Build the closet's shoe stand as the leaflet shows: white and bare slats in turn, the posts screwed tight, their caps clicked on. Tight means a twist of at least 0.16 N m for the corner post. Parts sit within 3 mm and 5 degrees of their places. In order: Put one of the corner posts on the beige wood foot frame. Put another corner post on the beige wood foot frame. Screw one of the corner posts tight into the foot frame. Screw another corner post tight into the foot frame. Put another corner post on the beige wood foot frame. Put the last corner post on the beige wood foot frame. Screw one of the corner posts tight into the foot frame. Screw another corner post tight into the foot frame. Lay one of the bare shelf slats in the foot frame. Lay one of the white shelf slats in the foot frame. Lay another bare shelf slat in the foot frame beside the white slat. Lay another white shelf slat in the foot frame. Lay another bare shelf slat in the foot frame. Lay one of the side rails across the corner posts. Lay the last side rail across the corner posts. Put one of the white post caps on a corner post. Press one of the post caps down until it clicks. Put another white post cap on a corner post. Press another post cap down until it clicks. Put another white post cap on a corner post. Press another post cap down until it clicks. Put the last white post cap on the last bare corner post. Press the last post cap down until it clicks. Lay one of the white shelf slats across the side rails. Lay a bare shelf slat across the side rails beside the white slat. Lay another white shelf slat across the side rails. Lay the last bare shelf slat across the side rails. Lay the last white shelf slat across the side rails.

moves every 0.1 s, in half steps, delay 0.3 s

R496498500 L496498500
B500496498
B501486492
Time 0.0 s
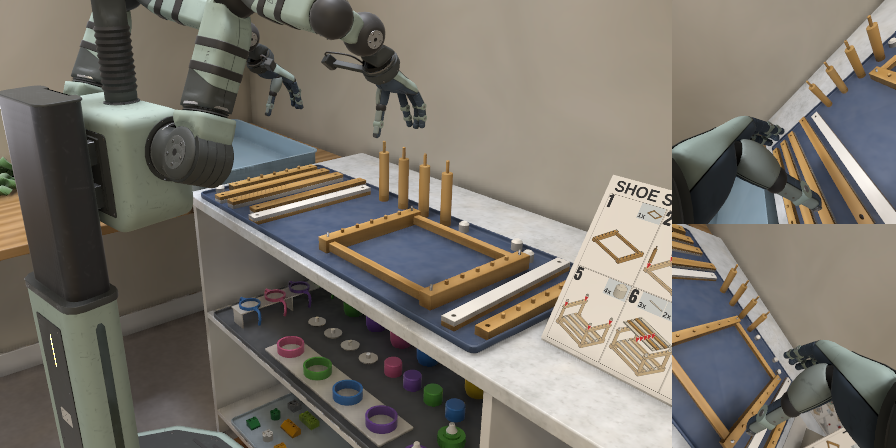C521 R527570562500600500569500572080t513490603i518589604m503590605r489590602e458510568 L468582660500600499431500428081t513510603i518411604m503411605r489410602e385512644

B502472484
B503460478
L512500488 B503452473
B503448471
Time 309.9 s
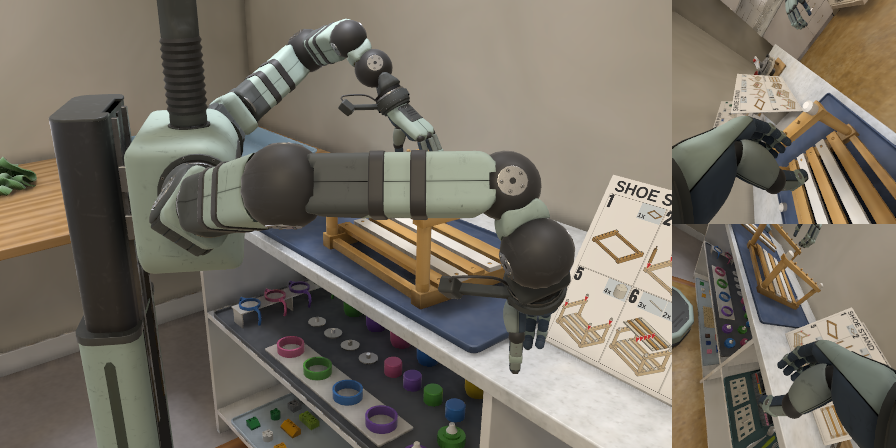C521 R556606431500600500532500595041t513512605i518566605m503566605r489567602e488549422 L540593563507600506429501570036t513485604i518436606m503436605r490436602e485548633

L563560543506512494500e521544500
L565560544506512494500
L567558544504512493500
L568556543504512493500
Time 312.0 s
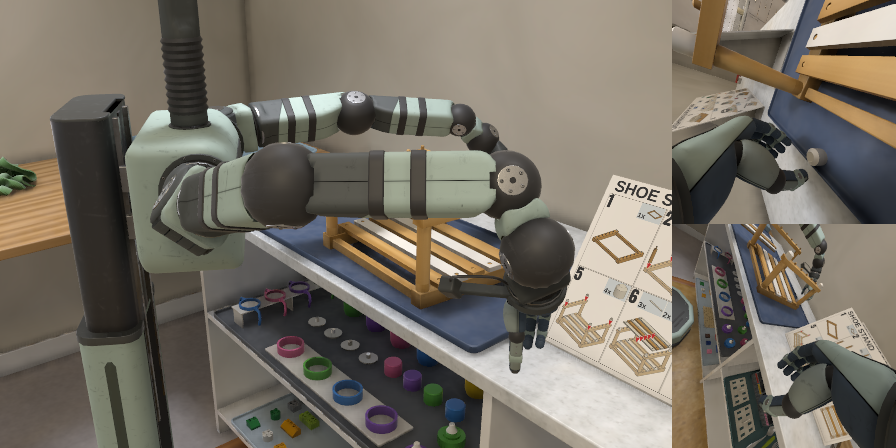C521 R556606431500600500532500595041t513512605i518566605m503566605r489567602e487549422 L597635598523596513453499588036t513485604i518436606m503436605r490436602e508574608

hold
L493498501
L491498500
hold
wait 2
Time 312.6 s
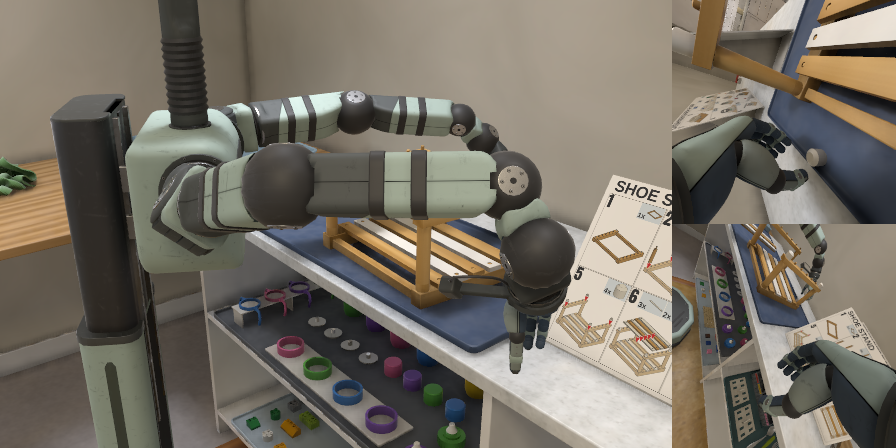C521 R556606431500600500532500595041t513512605i518566605m503566605r489567602e487549422 L596635598523596513452499588036t513485604i518436606m503436605r490436602e508573609

L495512502
L493526501
L490536501
L492538502t500498500i500502500m500502500r500501500
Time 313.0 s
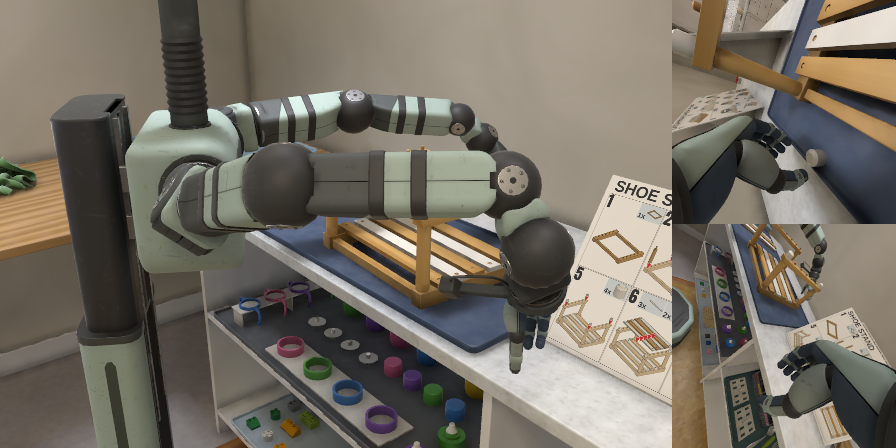C521 R556606431500600500532500595041t513512605i518566605m503566605r489567602e487549422 L596636598523596514452499588036t513485604i518436606m503436605r490436602e508574610

L495532502t500495500i500506500m500506500r500505500
L496524500t500492500i500509500m500509500r500508500
Lt499490500i500506500m500505500r500510500
L495502502t499496500i500506500m500506500r500505500
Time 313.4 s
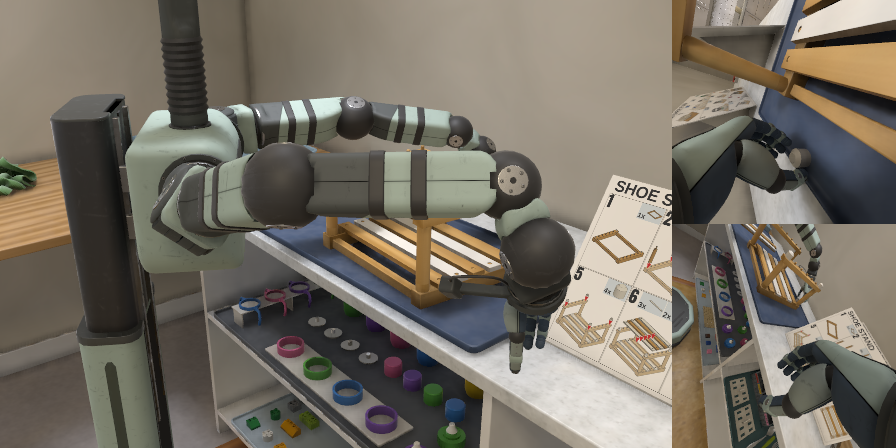C521 R556606431500600500532500595041t513512605i518566605m503566605r489567602e487549422 L596644598523596513453499588032t513483604i518439606m503439605r490438602e508578610

Lt500496500i500504500r500504500
Lt501498499i500503499m500502499r500505500
Lt501492498i500503499m500501499
Lt501489496i499505498m500502498
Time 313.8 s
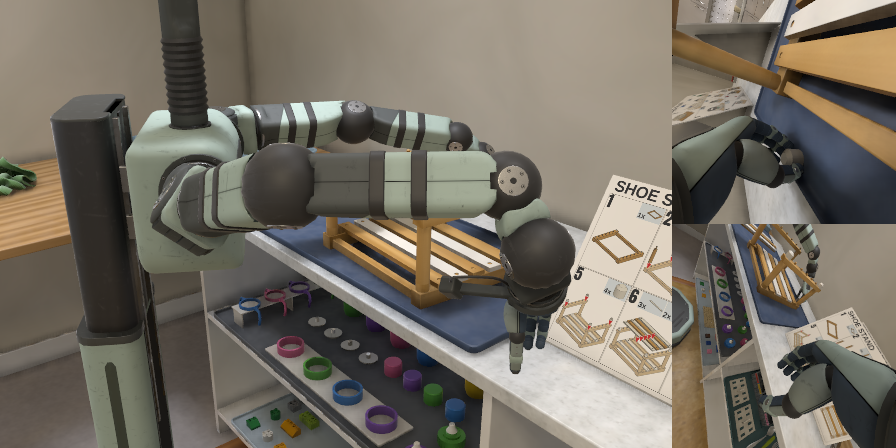C521 R556606431500600500532500595041t513512605i518566605m503566605r489567602e487549422 L596645598523596514453499588019t512477605i518446606m503445606r490446602e508579610

hold
Lt500490497i500507498m501505498r500502500
Lt500495499i500506499m501505499
hold
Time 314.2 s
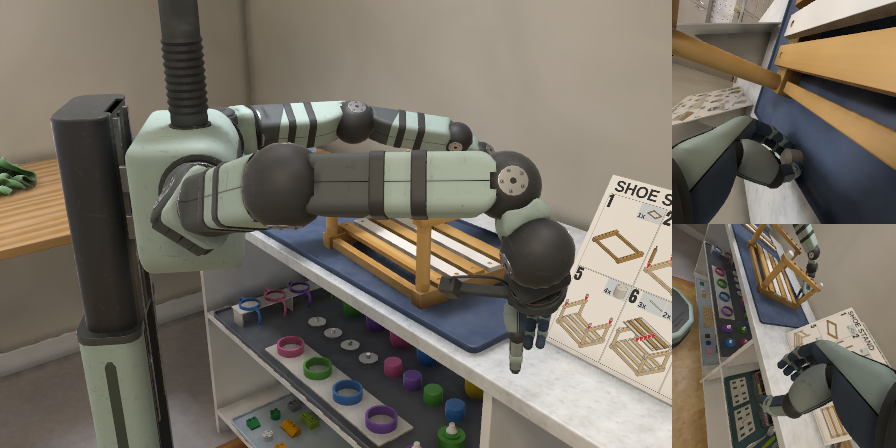C521 R556606431500600500532500595041t513512605i518566605m503566605r489567602e487549422 L596645598523596514453499588017t513475603i517446605m503445605r490451602e508579610

Lt500494499i499505499m500504499
Li500504499
hold
hold
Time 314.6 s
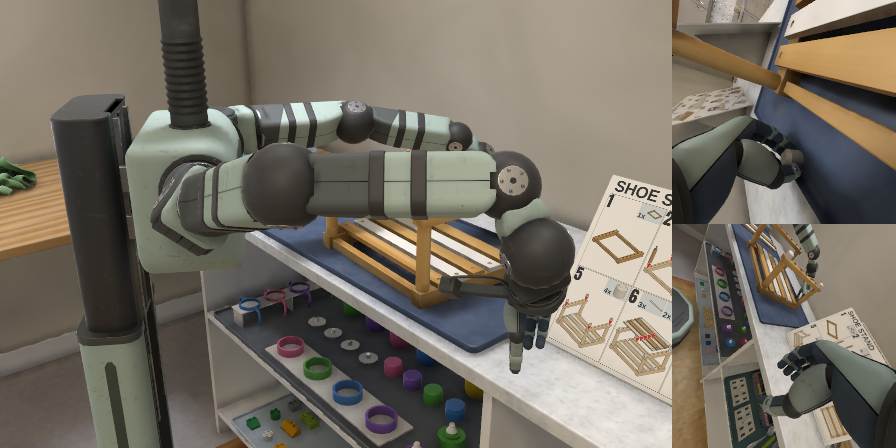C521 R556606431500600500532500595041t513512605i518566605m503566605r489567602e487549422 L596645598523596514453499588017t513476604i518447606m503446605r490452602e508579610

hold
L496496500
L496478500
L495458502
L495452502t500492498
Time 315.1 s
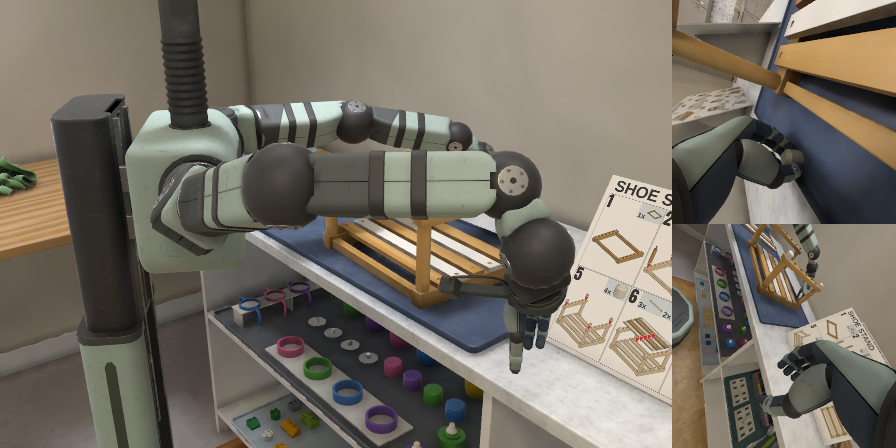C521 R556606431500600500532500595041t513512605i518566605m503566605r489567602e487549422 L596645598523596514453499588017t513476604i518447606m503446605r490452602e508579610

L495458502
L495476502t500491498
L495492502
Li499505498
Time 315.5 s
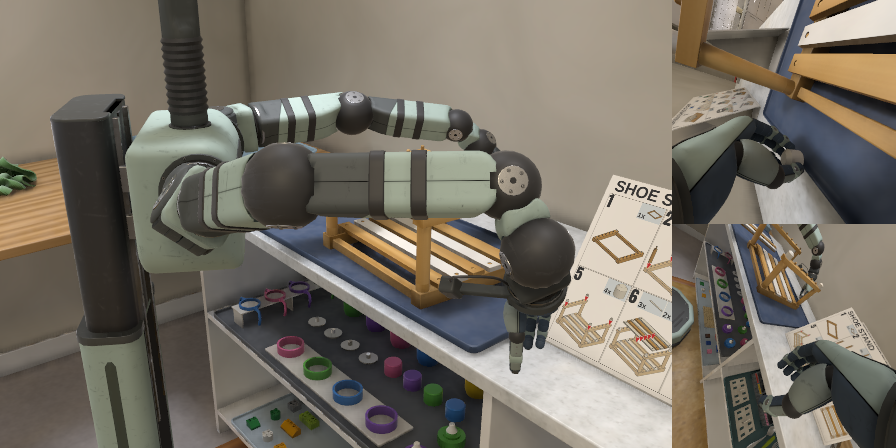C521 R556606431500600500532500595041t513512605i518566605m503566605r489567602e487549422 L596635598523596513453499588017t513476604i518447606m503446605r490452602e507573611

hold
L495494502
L490478506
L485458510501498498500
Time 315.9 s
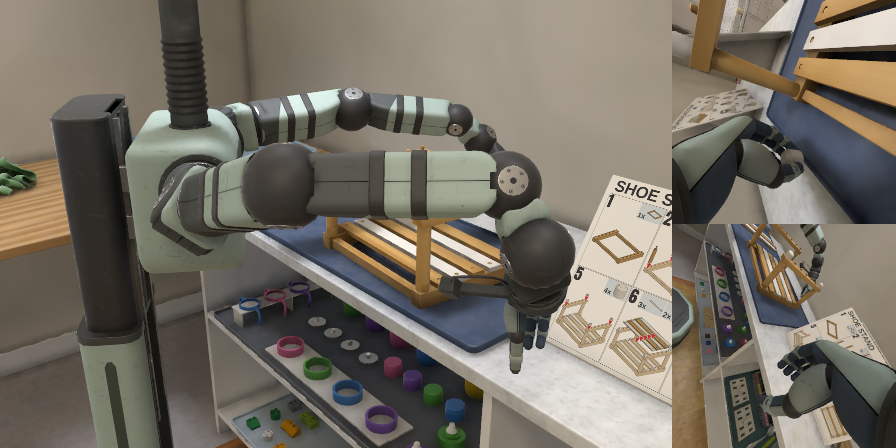C521 R556606431500600500532500595041t513512605i518566605m503566605r489567602e487549422 L596635598523596513453499588017t513476604i518447605m503446605r490452602e507572612

L477434517498496499500
L471414523498494499500
L466404527498492499500t501490498
L463404529498492499500e469454531
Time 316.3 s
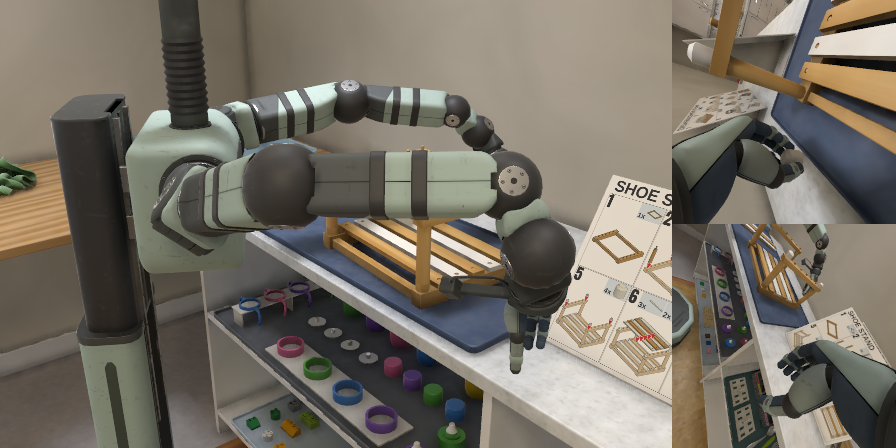C521 R556606431500600500532500595041t513512605i518566605m503566605r489567602e487549422 L593627600523596514451499587017t513476604i518447605m503446605r490452602e504566617

L458406534497490501500t501490497
L454412536497488501500i500506499m500504499
L446420543497484498500t500490497
L437432551495482497500i500507498m501505498
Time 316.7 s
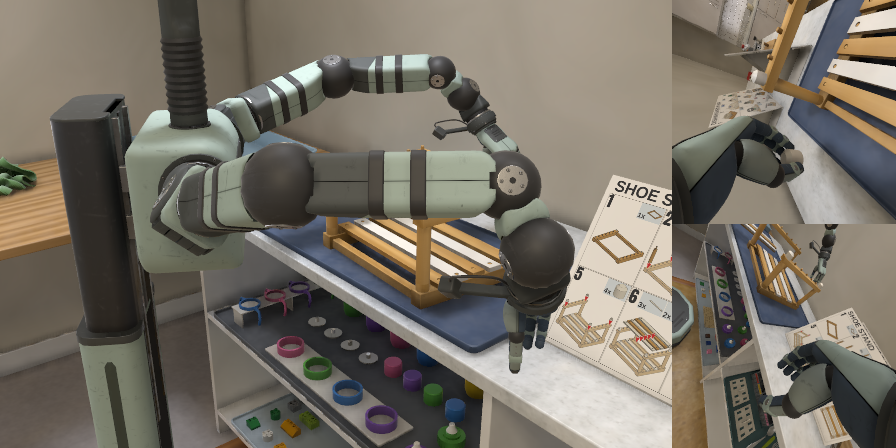C521 R556606431500600500532500595041t513512605i518566605m503566605r489567602e487549422 L585604607523596514444501583017t513475604i518447605m503446605r490452602e495555626

L427456560494478499500
L422478566494476499500
L420496569495476497500
L418506568495480497500e421536559
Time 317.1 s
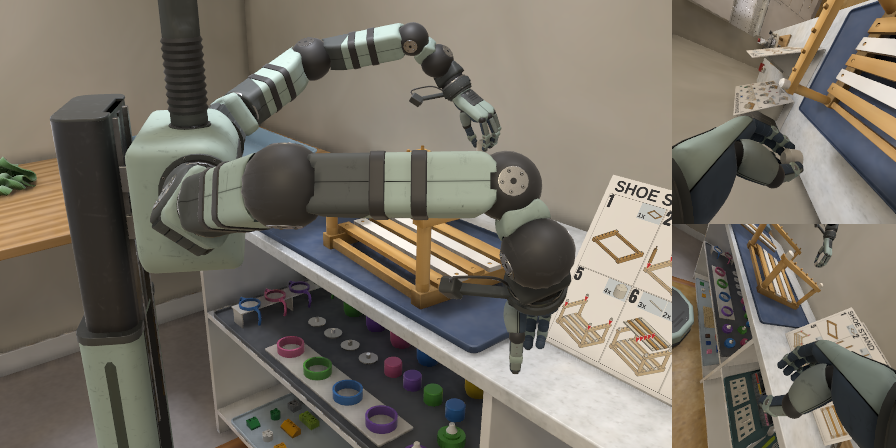C521 R556606431500600500532500595041t513512605i518566605m503566605r489567602e487549422 L571592618522596514432505574016t513475604i518447605m504446605r490452602e481549638

L422512564496486500500
L430514559497492501500
L446512543500496500500
L464510528
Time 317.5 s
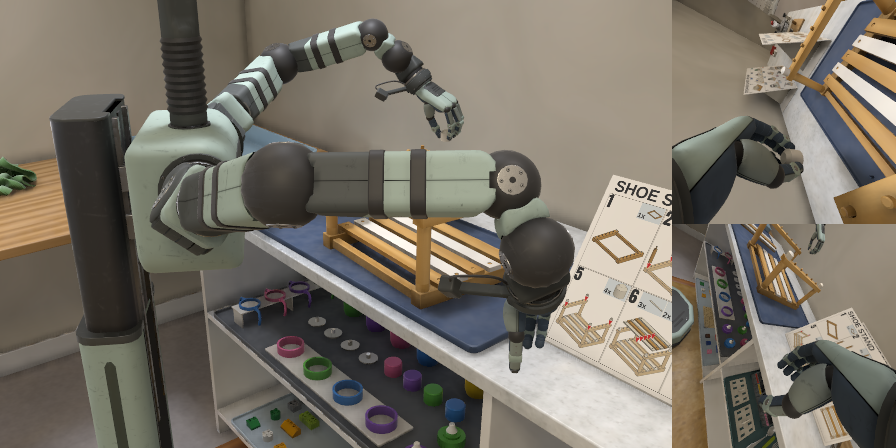C521 R556606431500600500532500595041t513512605i518566605m503566605r489567602e488549422 L555593631522597513424509564016t513475604i518447605m504446605r490452602e463556651

L480504514
hold
hold
hold
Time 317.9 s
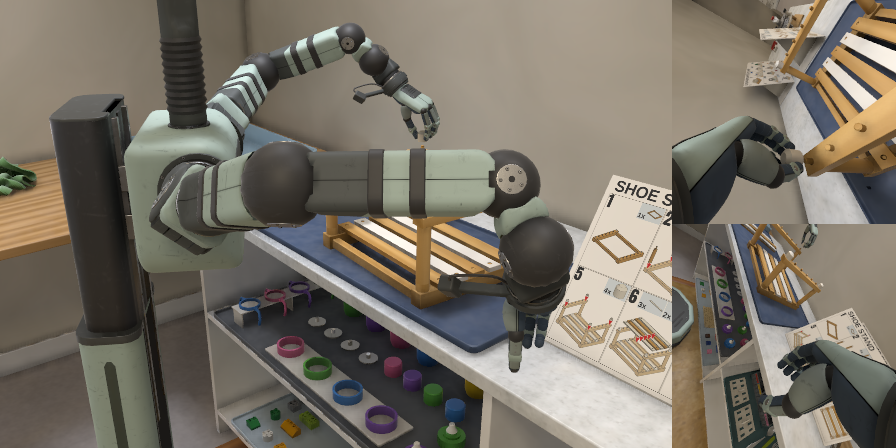C521 R556606431500600500532500595041t513512605i518566605m503566605r489567602e488549422 L547595638522597514423509563016t513475604i518447605m504446605r490452602e455560655

hold
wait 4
L501500498
hold
hold
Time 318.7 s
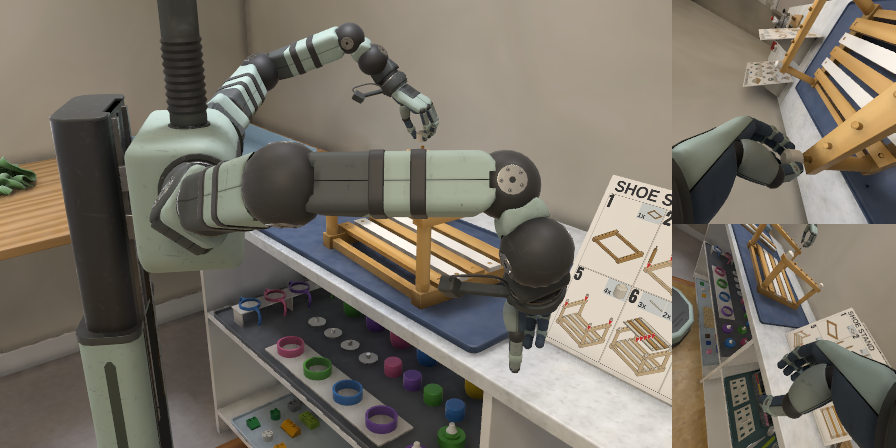C521 R556606431500600500532500595041t513512605i518566605m503566605r489567602e488549422 L547595638522597514423509563016t513475604i518447605m504446605r490452602e455560655

hold
L497502501
L500506500499500502500
L501508498499500506500
L501508498
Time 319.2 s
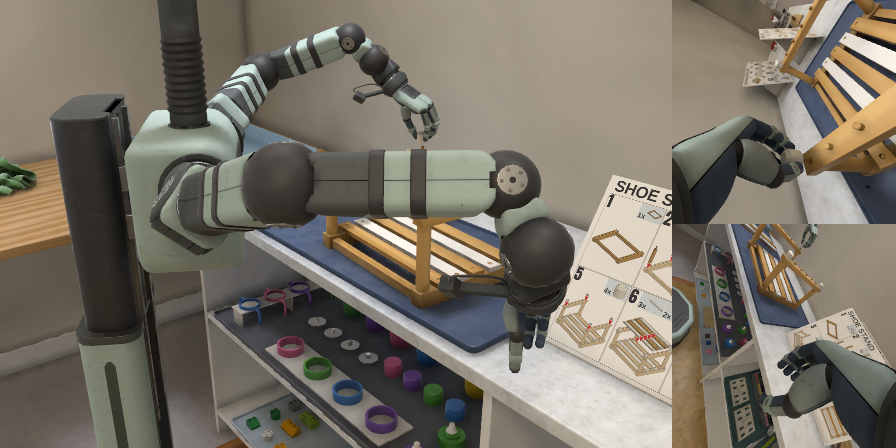C521 R556606431500600500532500595041t513512605i518566605m503566605r489567602e488549422 L548595638522597514423509563016t513475604i518447605m504446605r490452602e455560655

L498506499499500502500t501490497i499506498
L496504500
L496504500
L498506499
